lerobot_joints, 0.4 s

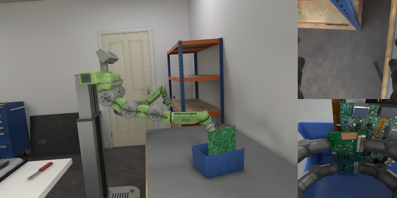R joints 9 57 11 20 103 80 -37, 751 -490 110, 24 -80 -55, -95 -30 2, 39, tips 19 -28 131, 18 27 131, -18 22 129, -18 -22 129. L joints 28 5 78 36 142 116 -157, 589 472 154, 37 20 -91, 3 -98 -20, 126, tips 18 74 147, 18 -74 147, -18 -74 147, -18 74 147. Torso joints 574. Camera 339 -1460 555, 1 99 -14, 100 -2 -7
{"right_j1.pos": 8.6, "right_j2.pos": 57.0, "right_j3.pos": 11.1, "right_j4.pos": 19.9, "right_j5.pos": 102.5, "right_j6.pos": 80.2, "right_j7.pos": -36.6, "right_grip.pos": 31, "right_thumb_x.pos": 18.9, "right_thumb_y.pos": -27.8, "right_thumb_z.pos": 130.9, "right_index_x.pos": 18.4, "right_index_y.pos": 27.4, "right_index_z.pos": 130.7, "right_middle_x.pos": -18.4, "right_middle_y.pos": 21.6, "right_middle_z.pos": 129.0, "right_ring_x.pos": -18.4, "right_ring_y.pos": -21.7, "right_ring_z.pos": 129.4, "left_j1.pos": 28.5, "left_j2.pos": 5.0, "left_j3.pos": 78.4, "left_j4.pos": 36.1, "left_j5.pos": 141.7, "left_j6.pos": 115.6, "left_j7.pos": -157.2, "left_grip.pos": 100, "left_thumb_x.pos": 18.4, "left_thumb_y.pos": 74.0, "left_thumb_z.pos": 146.6, "left_index_x.pos": 18.4, "left_index_y.pos": -74.1, "left_index_z.pos": 146.5, "left_middle_x.pos": -18.4, "left_middle_y.pos": -74.1, "left_middle_z.pos": 146.5, "left_ring_x.pos": -18.4, "left_ring_y.pos": 74.1, "left_ring_z.pos": 146.5, "t1.pos": 573.9}

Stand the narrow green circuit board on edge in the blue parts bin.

{"right_j1.pos": 8.6, "right_j2.pos": 56.9, "right_j3.pos": 11.2, "right_j4.pos": 20.0, "right_j5.pos": 102.5, "right_j6.pos": 80.2, "right_j7.pos": -36.7, "right_grip.pos": 35, "right_thumb_x.pos": 19.0, "right_thumb_y.pos": -30.5, "right_thumb_z.pos": 131.1, "right_index_x.pos": 18.4, "right_index_y.pos": 29.9, "right_index_z.pos": 130.8, "right_middle_x.pos": -18.4, "right_middle_y.pos": 24.1, "right_middle_z.pos": 129.0, "right_ring_x.pos": -18.4, "right_ring_y.pos": -24.2, "right_ring_z.pos": 129.4, "left_j1.pos": 28.5, "left_j2.pos": 4.9, "left_j3.pos": 78.4, "left_j4.pos": 36.1, "left_j5.pos": 141.7, "left_j6.pos": 115.6, "left_j7.pos": -157.2, "left_grip.pos": 100, "left_thumb_x.pos": 18.4, "left_thumb_y.pos": 74.0, "left_thumb_z.pos": 146.6, "left_index_x.pos": 18.4, "left_index_y.pos": -74.1, "left_index_z.pos": 146.5, "left_middle_x.pos": -18.4, "left_middle_y.pos": -74.1, "left_middle_z.pos": 146.5, "left_ring_x.pos": -18.4, "left_ring_y.pos": 74.1, "left_ring_z.pos": 146.5, "t1.pos": 573.9}
